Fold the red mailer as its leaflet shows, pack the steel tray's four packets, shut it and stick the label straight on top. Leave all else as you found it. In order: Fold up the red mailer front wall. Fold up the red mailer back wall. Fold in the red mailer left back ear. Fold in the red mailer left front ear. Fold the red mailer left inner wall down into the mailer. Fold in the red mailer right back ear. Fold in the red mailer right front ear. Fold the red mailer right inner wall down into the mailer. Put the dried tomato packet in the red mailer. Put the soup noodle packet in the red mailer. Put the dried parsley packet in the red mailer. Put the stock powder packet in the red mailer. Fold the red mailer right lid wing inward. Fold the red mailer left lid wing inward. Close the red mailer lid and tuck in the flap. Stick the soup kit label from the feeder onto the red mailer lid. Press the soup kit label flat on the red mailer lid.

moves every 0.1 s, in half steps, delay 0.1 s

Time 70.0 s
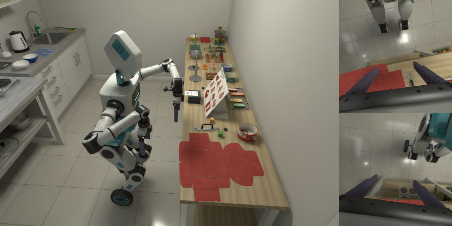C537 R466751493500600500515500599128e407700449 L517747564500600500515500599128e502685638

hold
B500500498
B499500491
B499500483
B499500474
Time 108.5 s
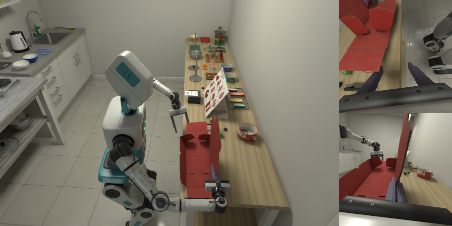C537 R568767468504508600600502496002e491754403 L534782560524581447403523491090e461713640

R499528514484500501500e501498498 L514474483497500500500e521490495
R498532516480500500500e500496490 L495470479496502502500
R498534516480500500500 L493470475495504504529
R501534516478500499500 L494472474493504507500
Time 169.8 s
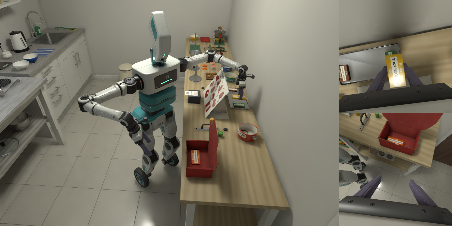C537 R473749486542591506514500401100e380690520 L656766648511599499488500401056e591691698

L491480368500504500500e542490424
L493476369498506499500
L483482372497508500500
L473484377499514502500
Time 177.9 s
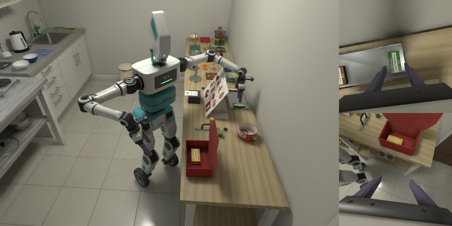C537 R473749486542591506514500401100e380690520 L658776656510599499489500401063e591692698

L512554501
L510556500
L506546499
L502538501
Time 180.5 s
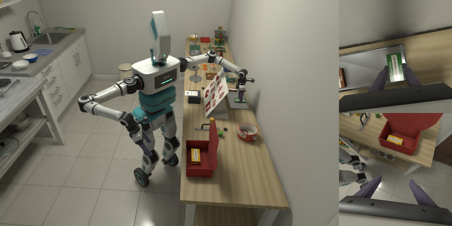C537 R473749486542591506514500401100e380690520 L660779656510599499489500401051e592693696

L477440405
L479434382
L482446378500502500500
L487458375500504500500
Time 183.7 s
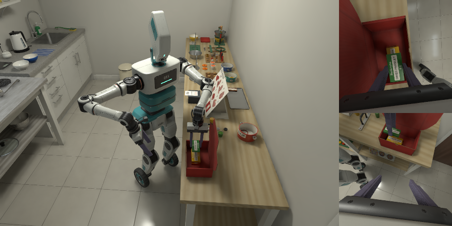C537 R473749486542591506514500401100e380689520 L546774507499600491400499505051e565701586

L507572483498500499515
L508550496
L506520499
hold
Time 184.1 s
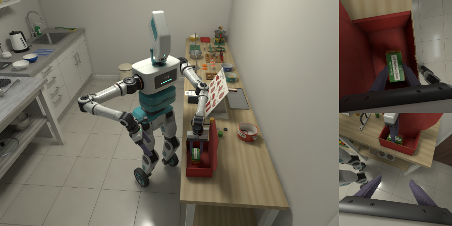C537 R473749486542591506514500401100e380689520 L547784505499600490400500506051e561706585

hold
hold
L500500500
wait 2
L499450509
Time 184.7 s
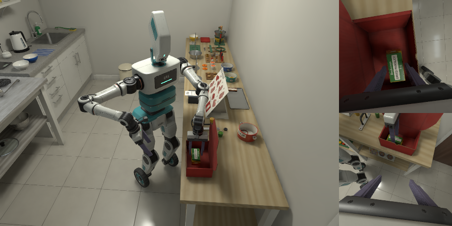C537 R473749486542591506514500401100e380689520 L547784505499599490400500505066e561706585

L497404525
L500408554
L502442586499500502500
L504470611499500502500
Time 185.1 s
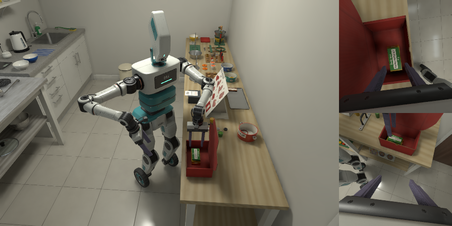C537 R473749486542591506514500401100e380689520 L547767516500599488400500506066e576698593

L507486628500498500500
L512492634502494501500
L520492633502490501497
L534492628502482501500
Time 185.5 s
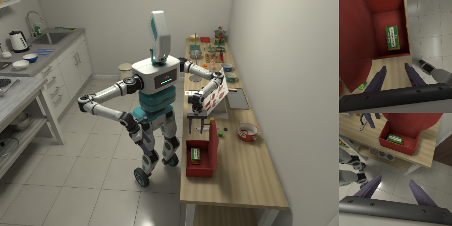C537 R473749486542590506514500401100e380689520 L549764541500599487400500503066e590697608

L548490621502476501500
L568490603503468502500
L588490580504464501500e528488601
L609490551504460501500e519482587
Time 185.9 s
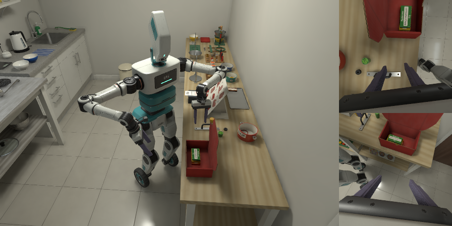C537 R473749486542591506514500401100e380689520 L562762564502599487402499483063e602696632

L625490528503458500500
L632490519503456500500
L633490517503456500500
L632490516500458500500
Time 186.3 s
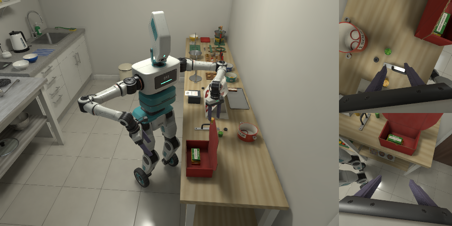C537 R473749486542591506514500401100e380690520 L593760571505599490414499449063e605693651

L632490516500458497500
L630492522500456497500
L624494533501456498500
L614498555501456498500
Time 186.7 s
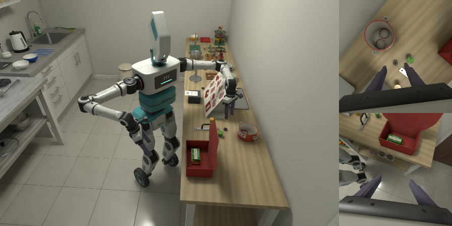C537 R473749486542591506514500401100e380690520 L618758575508599492432499426063e605693655

L601502575500456497500e497492545
L592506591500456497500
L588508597500456497500
L578510603501458498500
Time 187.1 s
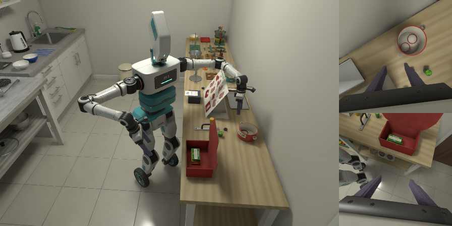C537 R473749486542591506514500401100e380690520 L640758592511599495461500408063e604692663

L569508609500464500500
L550508615500476500500
L531510621501486498500
L517512628501492498500
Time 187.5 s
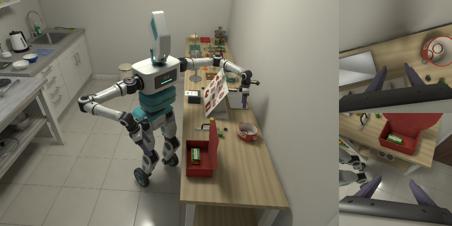C537 R473749486542591506514500401100e380690520 L654761620511599498484500401063e600693680

L509512632
L506512632500498500500
L506512632
L506512632500498500500
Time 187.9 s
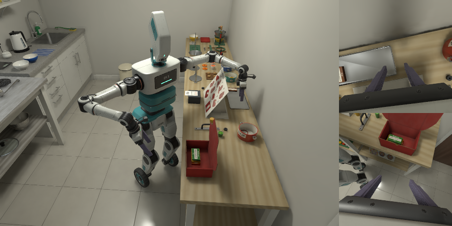C537 R473749486542591506514500401100e380690520 L656763645512599498486499401063e593692695

L506512632
L506512632502498501500
L506512632
Re500498500 L506512632501498498500e467498533
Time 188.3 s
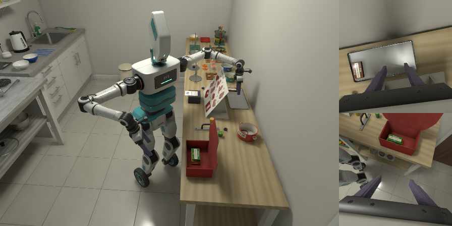C537 R473749486542591506514500401100e380690520 L657766678511599498487500401063e581688709

L506512632
L505518630500498500500
L501524632502500501500
L501530629501504498500
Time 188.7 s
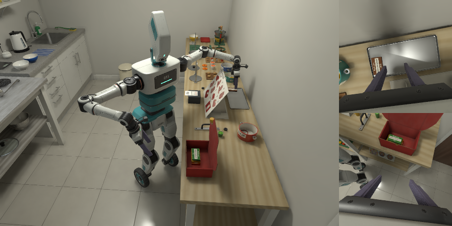C537 R473749486542591506514500401100e380689520 L659769704512599498489499401063e577688712

L499534618501506498500
L499524573
hold
L500500500
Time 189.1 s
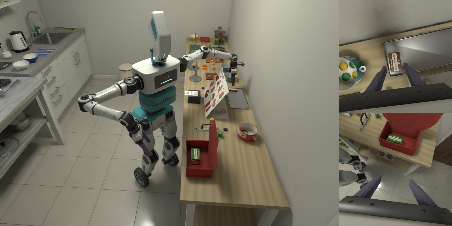C537 R473749486542591506514500401100e380689520 L658775724512599498486499401063e579689711

hold
hold
hold
L507528497
L514554495
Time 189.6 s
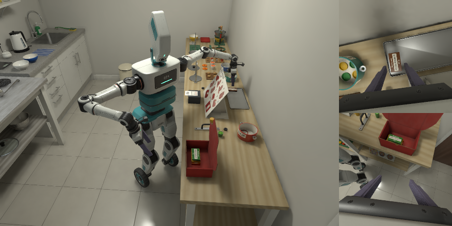C537 R473749486542591506514500401100e380689520 L658775724512599498486500401063e579689711

L511556495
L506544499
L502536501
L502532501500500500496
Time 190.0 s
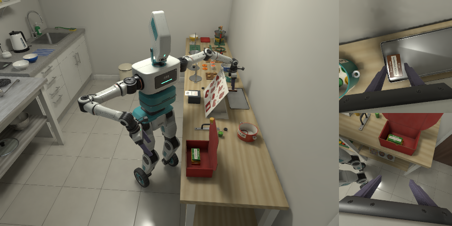C537 R473749486542591506514500401100e380689520 L660786723512599498486500401063e585692706

L500520500
hold
L498502499500500500496
L500502497500500500496
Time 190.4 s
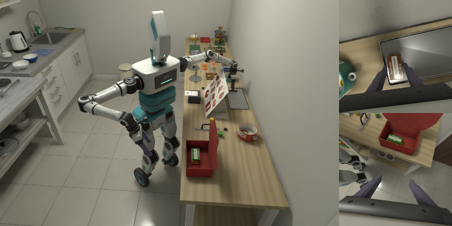C537 R473749486542591506514500401100e380689520 L661790723512599499486500401057e587693703

L500502497499500502496
hold
L500502497498500499496
L500502497498500499500
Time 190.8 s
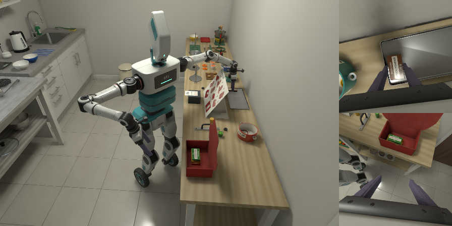C537 R473749486542591506514500401100e380689520 L661790723512599499486501401051e587693703

L498502496497500500496
hold
hold
L499496494
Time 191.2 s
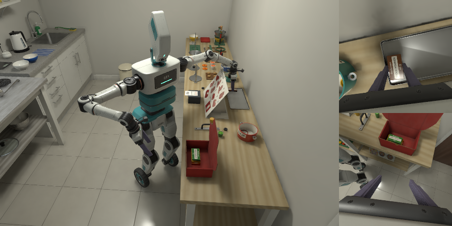C537 R473749486542591506514500401100e380689520 L661790723512599499486501401051e587693703

L499458494
L498418499
L498430503
L500472503
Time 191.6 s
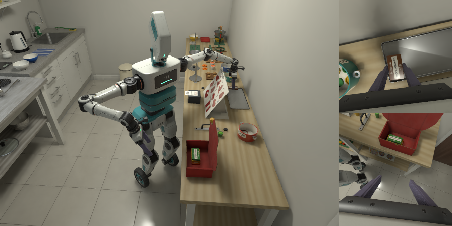C537 R473749486542591506514500401100e380689520 L661781723512599498486500401050e583691708

L503498500
hold
L499498494
L496476455500498500500
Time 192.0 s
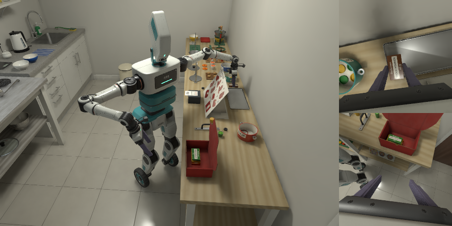C537 R473749486542591506514500401100e380689520 L661778723512599498486500401050e582690708

L493450407500496500500
L492444381502496501500e479494519
L492456374
L494474368
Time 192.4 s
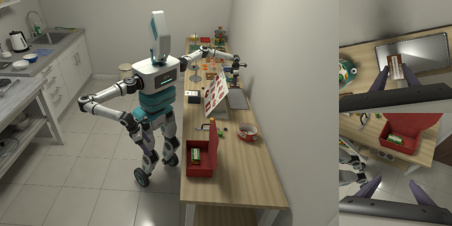C537 R473749486542591506514500401100e380689520 L659769706512599499488501401050e577689712

L491486365
L492490364498502499500
L492490364
L495490363
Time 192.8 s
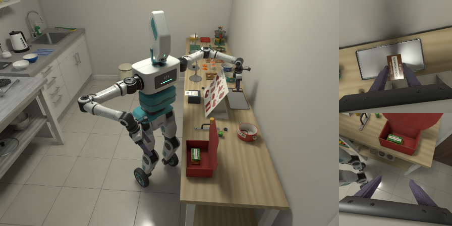C537 R473749486542591506514500401100e380689520 L657765673512599499488501401050e583689707

L495490363499502502500
L494490365
L494490365500502500500
L494490365498504499500
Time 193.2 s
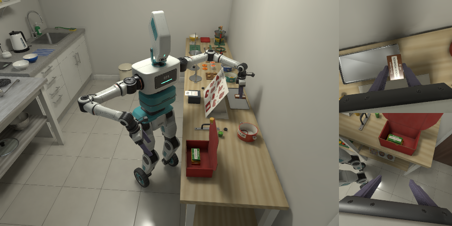C537 R473749486542591506514500401100e380689520 L655763643512599499487500401050e594692693

Re499500502 L492490364e544500416
L487488367500506500500
L476488372500512500500
L453492380500524500500
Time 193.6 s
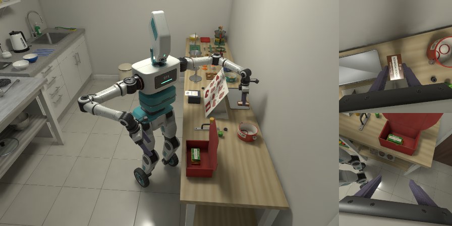C537 R473749486542591506514500401100e380689520 L653760614512599498482501402050e602692674

L433492388498534499500
L421490394497540500500
L413492398499544502500
L407494406499546502500
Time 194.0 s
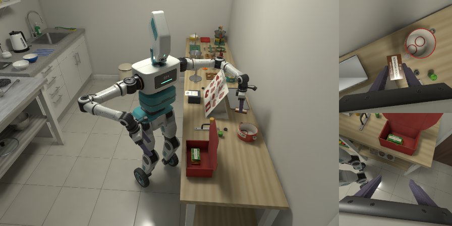C537 R473749486542591506514500401100e380689520 L637758589511599495457500410050e604693662

L401498419500546500500e504498454
L387502441500546500500e502494470
L378504461499544502500
L370508478500544503500
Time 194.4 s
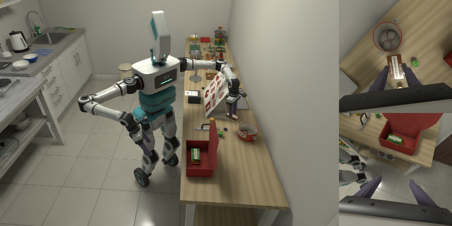C537 R473749486542591506514500401100e380690520 L614758574509599492429501430050e605692654

L367510483500544503500
L365512486500542503500
L365510486500542503500
L368510481499544502500
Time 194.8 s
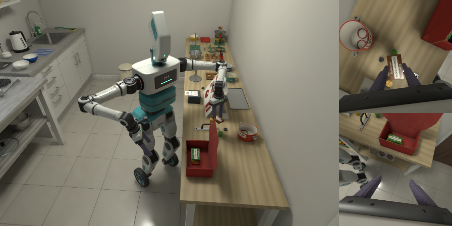C537 R473749486542591506514500401100e380690520 L588760570506599490412500453050e605694650

L374510473500542500500e491502427
L390512451500540500500
L409512425499538502500
L431512401499532502500
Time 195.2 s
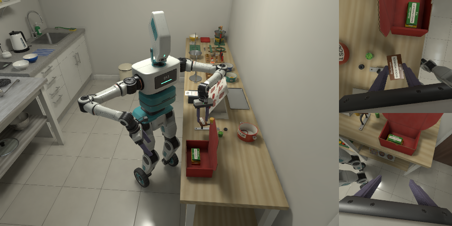C537 R473749486542591506514500401100e380690520 L561762564503599488401501484050e602695633

L449510382499526502500
L467508371499518502500
L481506366497508500500
L491506365
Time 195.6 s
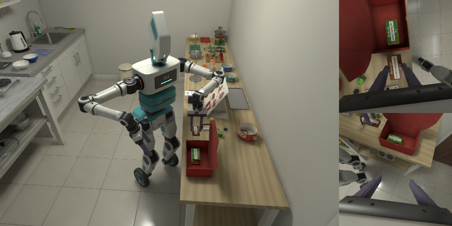C537 R473749486542591506514500401100e380690520 L549765540499599489400500504050e591697609

L497506370
L502520388
L504538412497500498500
L507556446
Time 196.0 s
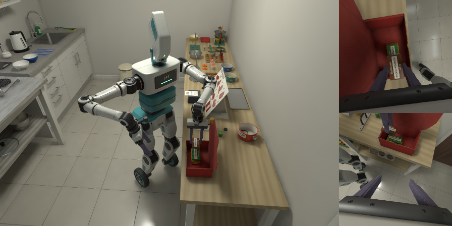C537 R473749486542591506514500401100e380690520 L546767513499599489400499505050e573698591

L506564475497500500516
L507546493
L506518499498498499500
hold
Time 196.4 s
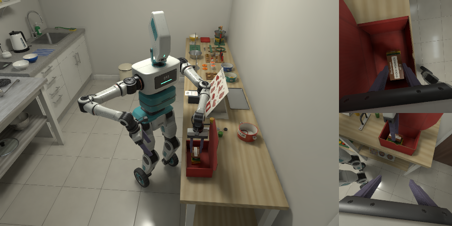C537 R473749486542591506514500401100e380690520 L547779505498599488400499506050e564704586

hold
hold
L502496501
L499460512
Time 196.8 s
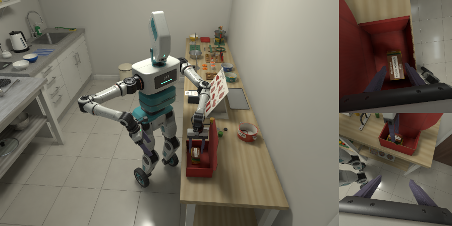C537 R473749486542591506514500401100e380690520 L547779505499599488400500505066e564703586

L495416528500502500496
L495406558
R502498501500500500496 L496422588502502501500
R509490514496492505500 L501440609502504501500
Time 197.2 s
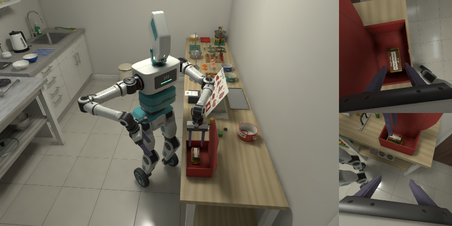C537 R473749486542591506514500401100e380690520 L546765512500599487400500506066e573697591

R519478528492482511500 L503448623502506501496
R524472535491476513500 L515452627503514502496
R526470536492476514496 L527454623504522501496
R523472536494476515500 L540454620504530501496
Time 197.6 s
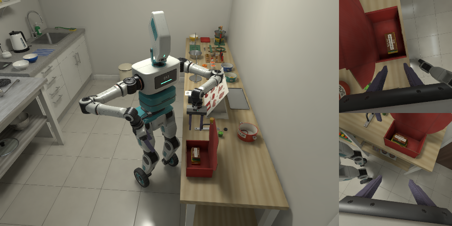C537 R477745491536593506525496403096e384690517 L548753537499599486401501512058e591691608

R523472536492474514496 L552454616504538501496
R523472536492474514500 L561454613504542501496
R523472536495476514496 L567456610503544500496
R525472538497476515500 L575458605503544500496
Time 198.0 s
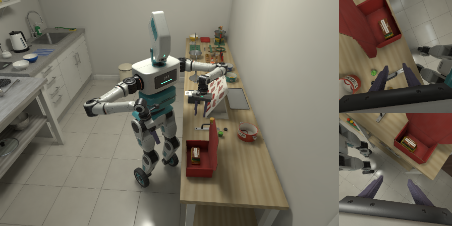C537 R482739499524597506544495410088e394690509 L559742562496599488407501538050e602688632

R526470536497474515496 L581460603504544501496e508486619
R526472536498474513500 L585462601504544501496
R523474536498476513496e561478477 L583464597503544500496
R515482523499484509500 L557476565503530500500
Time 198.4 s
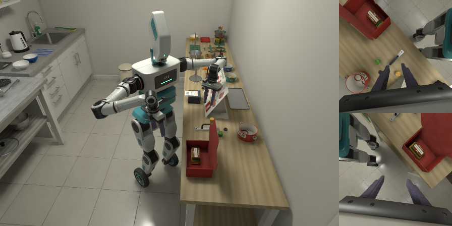C537 R488732507512599507560498420080e407688502 L576733584493599491424501565042e605686659

R506492509500494503496 L524490525503512500500
hold
R498502499500500500496
R500500500
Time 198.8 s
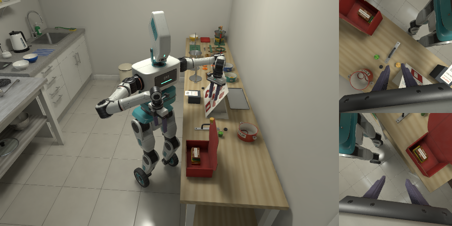C537 R489730510508599507566500425068e413685500 L583730592492599493434500575040e603686667

R500500500500500500496
L500500500
R500500500500500500496
hold
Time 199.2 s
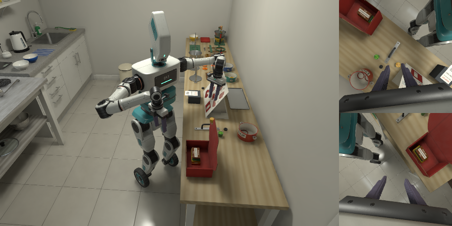C537 R489730510507599507566500425064e413685500 L583730593492599493434500575040e603686667

R500500500500500500496
hold
R500500500500500500496
hold
